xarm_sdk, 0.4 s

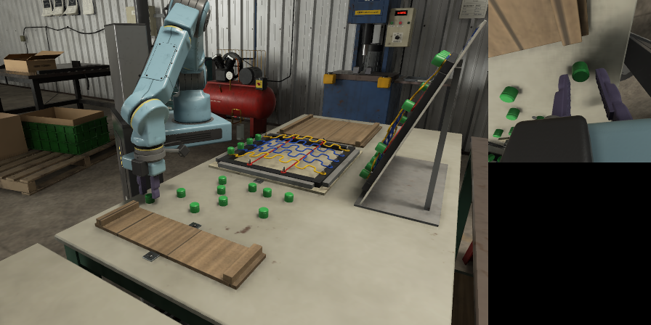R -222 -520 20, 0 0 -100, -51 86 0, 32. Base. Camera -365 -1263 375, 43 83 -36, 89 -46 0
arm.set_servo_cartesian([-222.2, -519.7, 20.3, -180.0, 0.0, -149.4])
arm.set_gripper_position(378)
base.move(0.0, 0.0, 0.0)

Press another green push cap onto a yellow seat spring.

arm.set_servo_cartesian([-223.6, -518.7, 11.0, -180.0, -0.1, -149.3])
